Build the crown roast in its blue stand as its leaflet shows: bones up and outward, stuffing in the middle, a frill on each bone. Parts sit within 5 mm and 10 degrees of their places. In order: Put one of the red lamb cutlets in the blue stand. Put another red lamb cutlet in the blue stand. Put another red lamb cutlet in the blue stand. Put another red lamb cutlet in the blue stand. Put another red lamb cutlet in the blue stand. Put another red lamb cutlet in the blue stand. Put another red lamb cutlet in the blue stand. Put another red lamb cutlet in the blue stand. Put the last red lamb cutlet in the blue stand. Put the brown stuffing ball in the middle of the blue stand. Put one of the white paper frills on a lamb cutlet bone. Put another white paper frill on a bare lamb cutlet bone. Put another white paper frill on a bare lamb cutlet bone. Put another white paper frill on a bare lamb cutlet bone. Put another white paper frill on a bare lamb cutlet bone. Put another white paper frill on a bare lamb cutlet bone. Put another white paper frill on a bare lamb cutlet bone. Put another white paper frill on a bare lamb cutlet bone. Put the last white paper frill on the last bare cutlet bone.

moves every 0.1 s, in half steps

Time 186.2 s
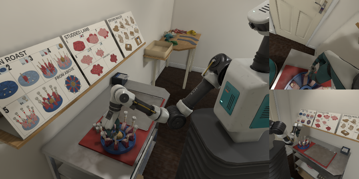C533 R482674412516598508438516423012t515529624i515566625m507545563r490543556l478541551e558653424

R506520506
R502524504
R502526504
R502520504
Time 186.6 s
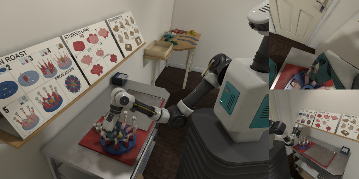C533 R482679413516598508438516423012t515529624i515566625m507545563r490543556l478541551e560655426

R501514503
R502506501
hold
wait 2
Rt500504499i500496499
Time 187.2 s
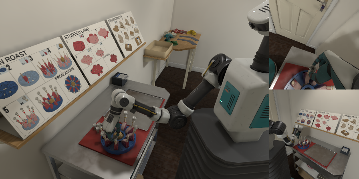C533 R482681414516598508438516423012t515529624i515566625m507545563r490543556l478541551e561655426

Rt500499500i500499500
Rt500498500i500502500
Rt500496500i500504500
Rt500492500i500508500m500499503r500499502l500499502
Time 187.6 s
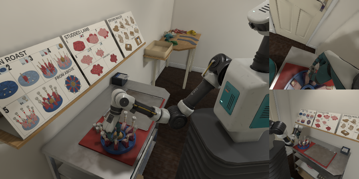C533 R482681414516598508438516423015t515526624i515568625m507545563r490543556l478541551e561655426

Rm500499507r500496503l501497503
Rm500498507r500499505l501498505
Rm499500506r500499503
Rm499500505r500500506
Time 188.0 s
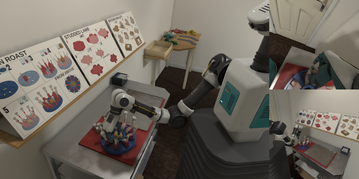C533 R482681414516598508438516423024t515519624i515575625m507543570r490541560l479539555e561655426

Rl500500502
R501482498499502502500m500500502r500500504
R501460496501504503500r500500502l500500502
R491452513501518503500
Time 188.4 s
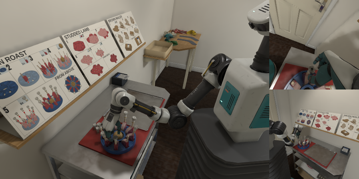C533 R482679414516599507437516424025t515519624i515575625m506543574r490540565l478539557e560655426

R479464546499538504500l501500502
R468482582500558507500
R462500602499568509500l500500501
R458512611496572509500
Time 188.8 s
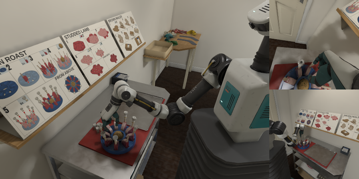C533 R476673428513599502413512451025t515519624i515575625m506543574r490540566l479539560e560656435

R455520614495574511500
R452532610492572512500
R451548604491570511500
R451566597488568511500
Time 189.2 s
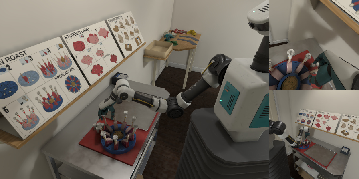C533 R467679448506600492400505493025t515519624i515575625m506543574r490540566l478539560e563656449

R450580584485570512500
R461588560485558509500
R475582531490536508500
R489560510497518505500
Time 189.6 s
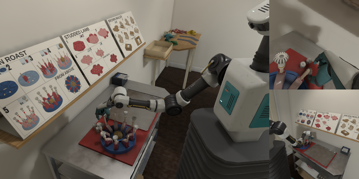C533 R456697464493598481407501538025t515519624i515575625m506543574r490540566l478539560e562655452

R499530497
hold
hold
hold
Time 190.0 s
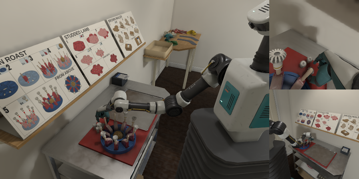C533 R456701464492598481409500540025t515519624i515575625m506543574r490540566l478539560e562655451

R501510498t500505500i500496500
R498520499499498502500
R498522499i500496500
R501514498t500504500i500496500
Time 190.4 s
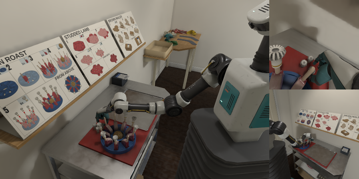C533 R455705464491598481408500540019t515523624i515572625m506543574r490540566l478539560e562655450

R504506498500500500500i500496500
Rt500504500i500496500
R503498499t500504500i500496500
Rt500504500i500496500
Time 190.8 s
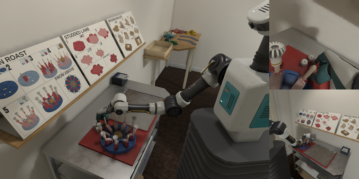C533 R456707464492598481408500540013t515527624i515568625m506543574r490540566l478539560e562655450

Rt500500499i499500500
R501492498t500504499i500496499m500500499r500500499l501500499
R501474498t500507498i501492498m500500497r500500497l501500497
R501448498
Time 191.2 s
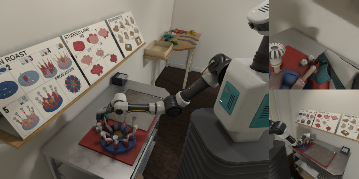C533 R455705464492598481408500540012t515528624i515567625m506543572r490540565l479539558e562655450

R502420497502494501500t501508498i501492498m500500497r500500497l501500497
R502402494502484504500m500500497r500500497l501501497
R499390476505466508500t501508498i501492498m500500497
R503392454505452510500m500500497r500500497l500500498
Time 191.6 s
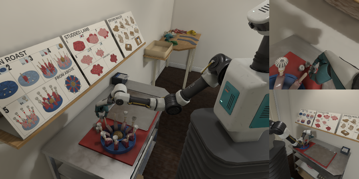C533 R455687462491598482404497529011t515529624i515566625m506543569r490540561l479540555e562655454

R520408429508442510500m500500497l500500498
R544432414512442508500m500500497r500501497l500500498
R567452408515442503500
R585464410518444498500m500501498l500501499
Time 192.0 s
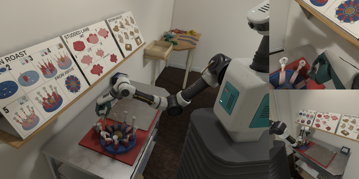C533 R463672447492599486401491489011t515529624i515566625m506543565r490541558l479540552e564657452

R595476416519444496500m500501498r499501498l500501499
R598482419518444495500
R600484420516444494500
R600486420513444492500m500501499r500502499l500501499
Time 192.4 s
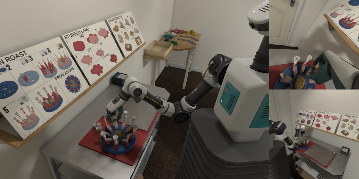C533 R482668431498600498413497451011t515529624i515566625m506544563r490542556l478541551e571661441

R598492423511444490500
R588500431508448491500
R560516456506464494500
R531530477503480495500
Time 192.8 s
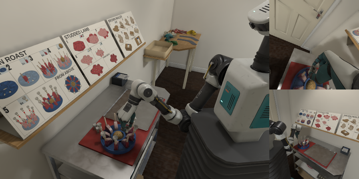C533 R499669418501600505434504425012t515529624i515566625m506545562r490543556l478542551e576663428

R513526492501490496500
hold
hold
hold
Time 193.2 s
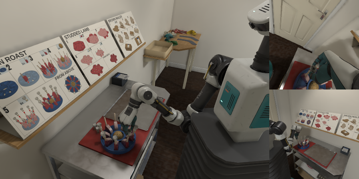C533 R500672418503600505438506422012t515529624i515566625m506545562r490543556l478542551e578664428

hold
hold
R503502499
R503508502501502498500
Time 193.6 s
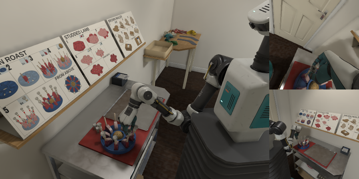C533 R501672417503600505438506422012t515529624i515566625m506545562r490543556l478542551e578664428

R503516502
R501522503
R498524503
R498526503
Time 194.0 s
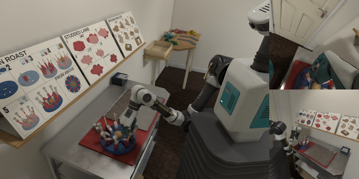C533 R501677418504600506437507423004t516534623i516561624m506545562r490543556l478542551e580665429

R499520502t500504499i500496499
R499514502t500502500
R498506499t499497502i499503502m500498512r500497510l501497509
Rt499497502i499503502
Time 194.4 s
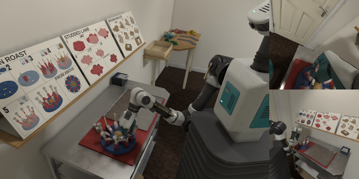C533 R500680419504600505437507422000t516537622i516558623m506545562r490543556l478541551e581665431

Rt499499502i499501502
Rt500502501i500497501r500500503
Rt500504500i501495500
Rt500505500i501494500
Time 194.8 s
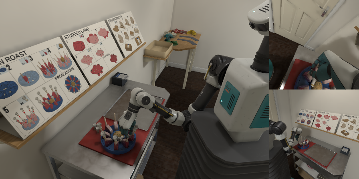C533 R500681419504600506437507422001t515535624i516559626m506543574r490540566l479539559e581665431

Rt500504500i501494500
Rt500504500i501494500
Rt500501500i500498499
R493490503502508497500t500485500i498515499
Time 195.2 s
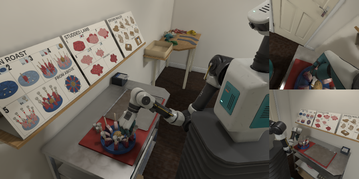C533 R500681419504600505437507422000t515540625i517552626m506543574r490540566l479539560e581665431

R482480510504522493500t500482500i498522501
R468470520506536487500t500482500i499521500
R458462528509548482500i500511499
R453456532512554482500
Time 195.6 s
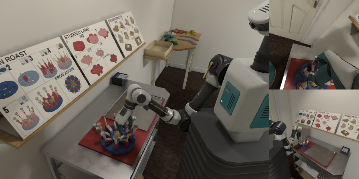C533 R494676423514599507422516439023t515520625i515574626m506543574r490540566l479539560e573662430

R451454530512556482500
R459458526512550486500
R470466521511540490500
R482478512509524494500
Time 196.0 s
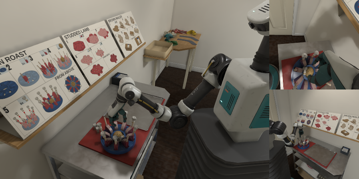C533 R486668429527596507408528471025t515519625i515575625m506543574r490540566l479539560e561655428

R495488504504510498500
hold
hold
hold
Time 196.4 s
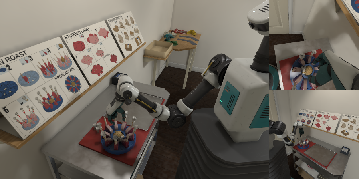C533 R485667430529595507408530476025t515519625i515575625m506543574r490540566l479539560e560654427

B499501500
B494507500
B487516500
B479526499
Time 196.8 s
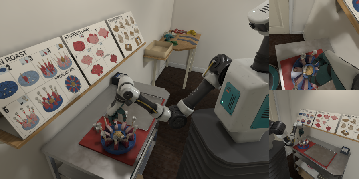C533 R486668429529595507408530476025t515519625i515575625m506543574r490540566l479539560e563654424

B474533499
B471535499
B472534499
B476529499
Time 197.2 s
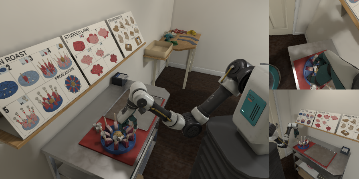C533 R502666413528596508407529476025t515519625i515575625m506543574r490540566l479539560e576654411

R492502509 B483522500
B491512500
hold
hold
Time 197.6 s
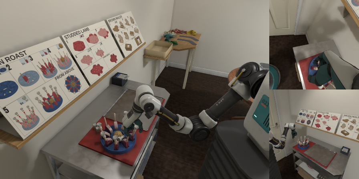C533 R507667409528596508407529476025t515519625i515575625m506543574r490540566l479539560e581654406

hold
hold
hold
R504496498502502501500
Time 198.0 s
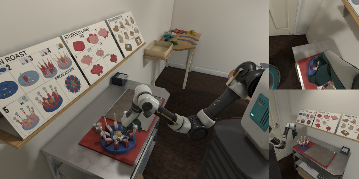C533 R506667410529596507408530476025t515519625i515575625m506543574r490540566l479539560e581654406

R489508510506516502500
R474522526513532502500
R456534538519548503500
R445542548526558505500
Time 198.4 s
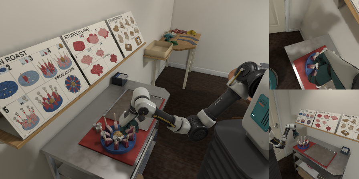C533 R501671414529595509405530497025t515519625i515575625m506543574r490540566l479539560e580653406

R441546550531564508500
R441550550532564509500
R450558544531560511500
R459566540530556512500
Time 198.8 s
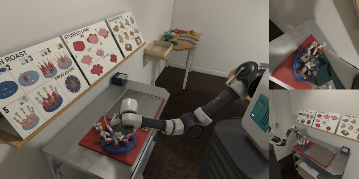C533 R489682425531594515413521544025t515519625i515575625m506543574r490540566l479539560e574648405

R475570527523542513500
R488570514515524510500
R498548503507510504500
R501518498
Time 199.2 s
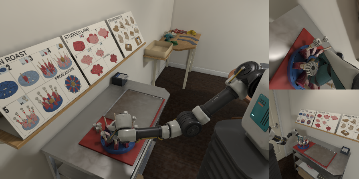C533 R486696429530594520423511563025t515519625i515575625m506543574r490540566l479539560e571646405

hold
hold
hold
R502510501502498504500t500507500i500495500
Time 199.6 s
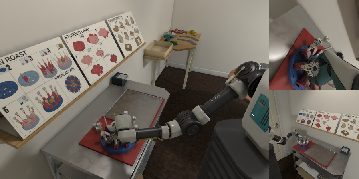C533 R486696429529594520423511563025t515519625i515575625m506543574r490540566l479539560e571646405

R501524503
R502526501t500506500i500495500
R504522501502498501500t500504500i500495500
R504514501t500503500i500496500
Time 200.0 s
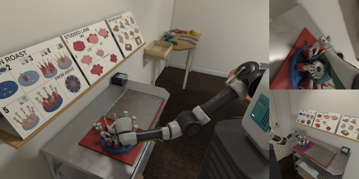C533 R485701430527594521422508562011t515529624i516568625m506543574r490540566l479539560e571646405

R504506501500500500500t500502500i500496500
Ri500498500
Rt501505498i501494498m500500498r500500498l500501498
Rt501507498i501492498m500500497r500500497l501500497
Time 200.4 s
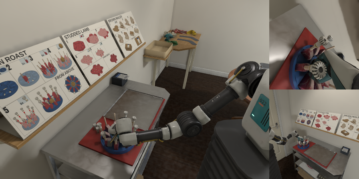C533 R485701430527594521422508562009t515530624i516566625m506543574r490540566l479539559e571646405

R504498501m500500497r500500497l501500497
R506478499t500508498i500492498m500500497r500500497l501500497
R506454499m500500497r500500497
R505426496494498506500t500505499i500495499m500500497r500500497l500500498
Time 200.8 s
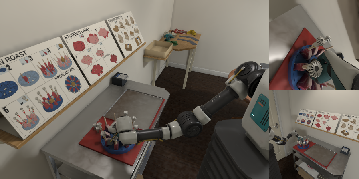C533 R485698430527594521422508562009t515531624i515566625m507544570r490540562l479539555e572647405

R509412494486496510500t500502500i500497500m500500497r500500497l500501498
R517426492474492519500r500501498l500501499
R523444491465488525500t501504499i501495499m500501499
R530458491456482531500t501506498m500501499r500502499l500501500
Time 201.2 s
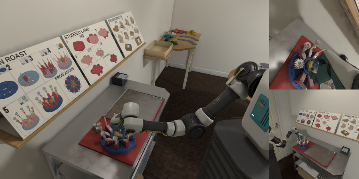C533 R487684428514599506418508556010t515530624i515566625m507544567r490541559l479540554e579653408

R532460487453480536500t501507498i501494498m500501499l500501499
R534462484449476538500t500508498i501493498m500500498r499501498
R535462482449474538500i501492498m500500498l500501498
R535464482449474538500m500500498r500501498
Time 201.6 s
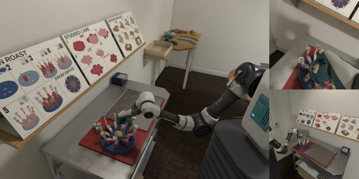C533 R493676424490596473408502540009t515530624i515565625m507544565r490542557l478541552e594662422

R535466482449472538500t501508498
R535470482447472537500m500500499r500501499
R535474482448474535500
R527492489458480528500
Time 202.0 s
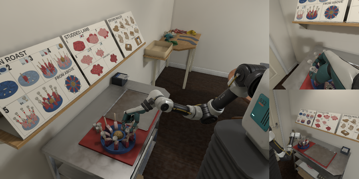C533 R500670419476576439404488523009t515530624i515565625m507545563r490543556l478542551e612662447

R514514497472488517500
R502524501485496509500
R499516502t501507499i501493499
Rt501504499i501496499
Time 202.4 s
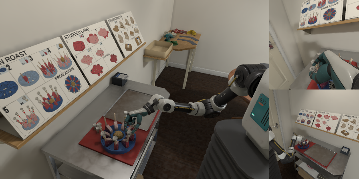C533 R501673418473565428404482520009t515530624i515565625m507545563r490543556l478542551e617660453

Rt501503499i501497499m500500502r500499502l501499502
Ri500497499m500500503r500499503
Rm500499503r500499503l500499502
Rm500500503l500499502
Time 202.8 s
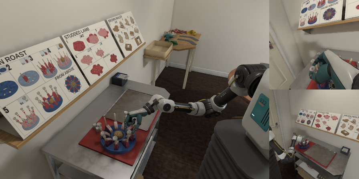C533 R501673419473565428404482520010t515530624i515566625m507544566r490542559l479541553e617660453

hold
R498498496
hold
hold
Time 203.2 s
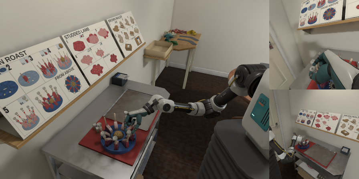C533 R501673419473564428404482520010t515530624i515566625m507544568r490542560l478540555e617660453

hold
R503498499498498506500
R505502503495496511500
R506508506496496514500
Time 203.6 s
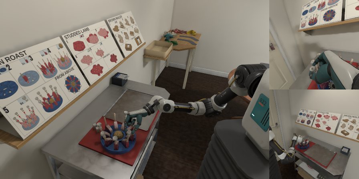C533 R501673419472562427404479519010t515530624i515566625m507544568r490542560l478540555e618660454

R504510505496496514500
R501514503
R499516502
R497518501
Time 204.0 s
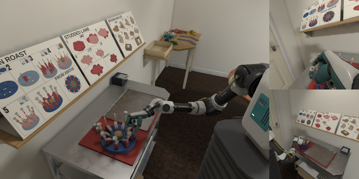C533 R501677420469559425405474518010t515530624i515566625m507544568r490542560l478540555e620659456

R497516501
R497512501
R500508500
hold
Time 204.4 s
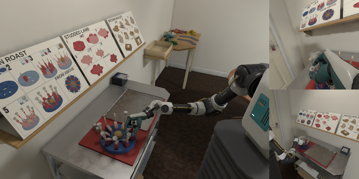C533 R501680421469559425405473518010t515530624i515566625m507544568r490542560l478540555e619660455

hold
Rt500503500r500499501
hold
hold
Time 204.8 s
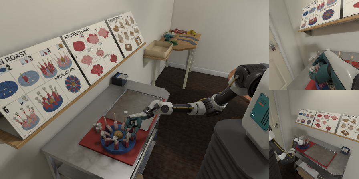C533 R501680421469559425405474518010t515530624i515566625m507544568r490541561l478540555e619660455

Rt500502500i501498500
Rt500500499i500501500r500501499
Rt500498500i500502500
Rt500496500i499504500
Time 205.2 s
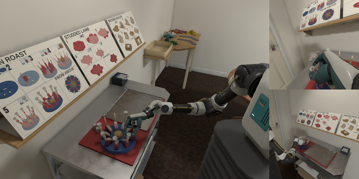C533 R501680421469559425405474518012t515529624i515567625m507544568r490542560l478540555e619660455

Rt500491500i500508500m500500502r500499502l500500501
Ri500506500r500498503l500500502
Rt500494500m500499505r500498503l500500503
Ri500501500r500499503
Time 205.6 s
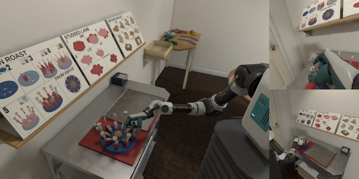C533 R501680421469559425405474518024t515520624i515574625m507544572r490540563l478540557e619660455

Rm499500503
Rt500499500m499500502r500500502l501500501
hold
Rr500501501l500500501
R502484497r500501501l500499501
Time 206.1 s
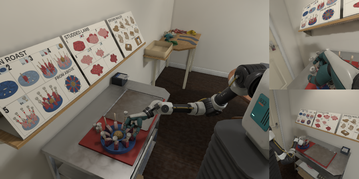C533 R501680421469559425405474518025t515519624i515575625m506543574r490540565l479540559e619660455

R505464492
R505450492
R503446495
R499454497
